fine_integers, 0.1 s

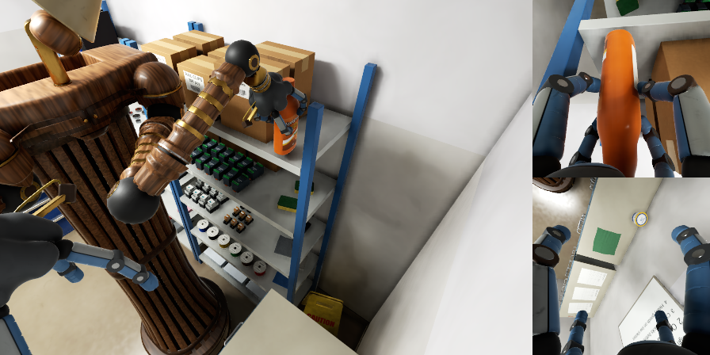R 620 -280 874, 29 1 -96, 90 -34 27, 195, tips 0 -110 179, 109 0 179, 0 109 179, -109 0 179. L 470 439 814, 5 61 -79, -74 -50 -44, 68, tips 0 44 178, 51 -1 179, 4 -43 178, -49 2 178. Camera 909 -215 1265, -46 57 -68, 78 62 0
61986,-28009,87363,24232,16967,3647,19540,0,-10960,17892,10941,2,17898,0,10939,17899,-10939,2,17899,46991,43863,81407,-22729,10422,2920,6753,0,4400,17777,5109,-69,17883,400,-4313,17766,-4870,226,17833

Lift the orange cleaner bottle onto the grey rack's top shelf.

61951,-28063,87326,24244,16975,3643,19540,0,-10955,17894,10935,2,17900,0,10935,17900,-10935,2,17900,46716,46527,81586,-22820,10078,2989,5229,200,1705,16578,610,1924,15582,-2000,-796,15763,-868,-2072,15832
